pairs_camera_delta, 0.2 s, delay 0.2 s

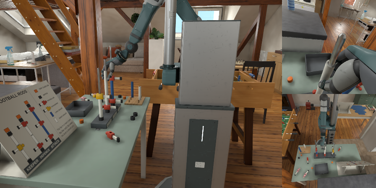R -206 -94 1233, -28 96 -5, -75 -19 64, 20, tips 15 29 125, 21 65 125, 3 63 126. Base. Camera 504, 0 -96 -28

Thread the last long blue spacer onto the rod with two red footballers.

position x=+0 y=+0 z=+0 grip=+14 thumb thumb_x=+0 thumb_y=-7 thumb_z=+0 index index_x=+0 index_y=+6 index_z=+1 middle middle_x=+1 middle_y=+9 middle_z=-1 | base forward=+0 left=+0 turn_left=+0.0
